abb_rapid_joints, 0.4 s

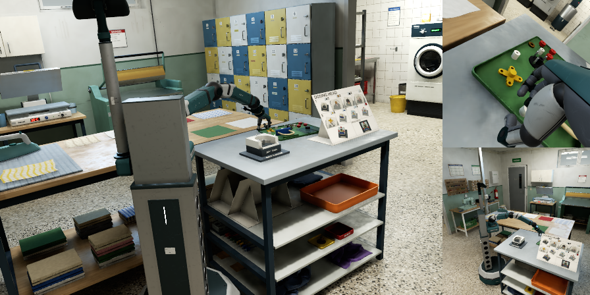R joints 37 68 48 26 16, 705 -452 34, 14 11 -98, 64 -76 0, 21, tips 17 22 106, 17 72 107, 6 43 74. Torso joints 641. Base. Camera -1533 -404 624, 95 10 -29, 8 -99 -8
MoveAbsJ [36.8,68.2,47.5,26.0,16.5], vmax, fine, tool0;
g_MoveTo 20.8;
Set_thumb [16.6,21.9,106.5];
Set_index [16.8,71.9,107.3];
Set_middle [6.5,43.4,74.0];
Set_torso [641.3];
Set_base [0.0,0.0,0.0];

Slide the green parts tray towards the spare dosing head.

MoveAbsJ [36.6,72.6,42.5,27.2,12.5], vmax, fine, tool0;
g_MoveTo 20.7;
Set_thumb [16.5,21.7,106.7];
Set_index [16.1,71.8,107.7];
Set_middle [6.3,43.5,74.8];
